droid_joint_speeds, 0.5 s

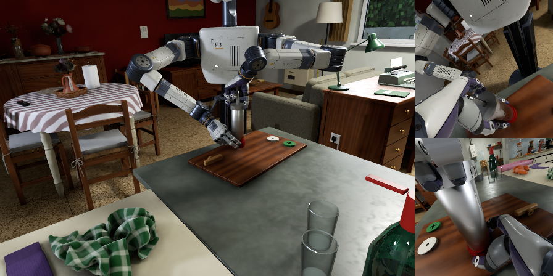R joints 81 26 -133 115 154 36 -9, 398 65 35, -19 72 -67, 97 26 0, 57, tips 14 10 124, 24 82 125, 6 82 125, -10 43 56, -22 41 51. L joints 82 41 -83 110 117 -76 -63, 397 72 203, 0 1 -100, 63 78 0, 73, tips 15 -3 124, 24 -91 125, 6 -91 126, -10 -41 63, -22 -39 56. Torso joints 716. Base. Camera 1546 171 519, -91 -19 -37, -19 98 -4

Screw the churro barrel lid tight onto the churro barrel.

[0.00, 0.00, 0.00, 0.00, 0.00, 0.00, 0.00, 0.56, 0.000, 0.000, 0.000, 0.000, 0.000, 0.000, 0.000, 0.000, 0.000, 0.000, 0.000, 0.000, 0.000, 0.000, 0.000, 0.11, 0.35, -0.17, 0.62, -1.04, 0.70, 2.09, 0.26, 0.000, 0.000, 0.000, 0.000, 0.002, 0.000, 0.000, 0.000, 0.000, 0.000, 0.000, 0.002, 0.000, 0.000, 0.003, 0.001, 0.000, 0.000, 0.000]
